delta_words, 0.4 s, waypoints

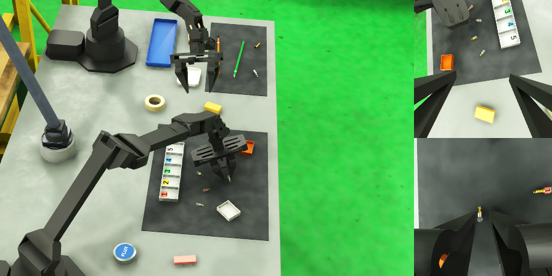R 133 1384 1315, 28 96 -4, -94 26 -24, 15. L 49 1261 1534, 13 85 -51, -92 29 25, 66. Camera 1404, 4 69 73, 100 -6 0

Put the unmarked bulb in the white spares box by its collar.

R right 5 down 6 near 1 tipnear 1 tipleft 1 L right 0
